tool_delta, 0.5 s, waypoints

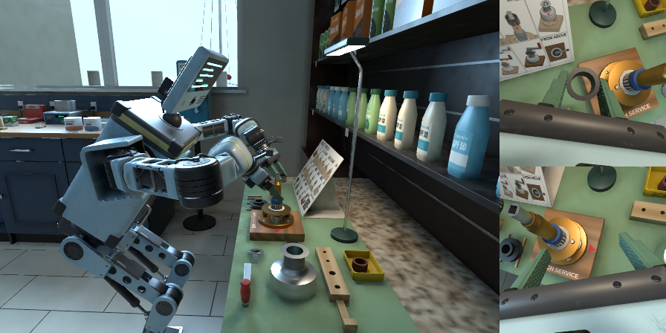R 79 371 960, 59 76 27, 40 2 -92, 106. L 136 384 1179, 55 76 -33, -52 0 -85, 44. Base. Camera 559, 0 28 96, 100 -1 0

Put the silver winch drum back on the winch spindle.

R471662487487501514500 L573565447499499500490
